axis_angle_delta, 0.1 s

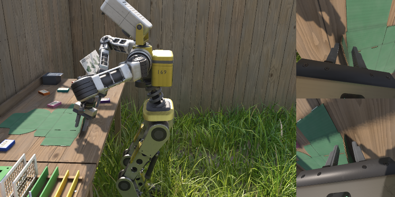R 346 -147 831, 30 0 -95, -94 16 -30, 36. L 346 179 832, 30 0 -95, 91 -31 28, 36. Base. Camera -32 1484 1483, 2 -94 -35, -100 -3 2

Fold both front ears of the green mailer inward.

right position: 0.0 0.1 0.0; rotation: 0.65 -0.50 0.58 0.1; gripper: 0.0
left position: 1.8 -0.2 0.6; rotation: -0.55 -0.83 0.08 0.1; gripper: 0.0
base: 0.0 0.0 0.0
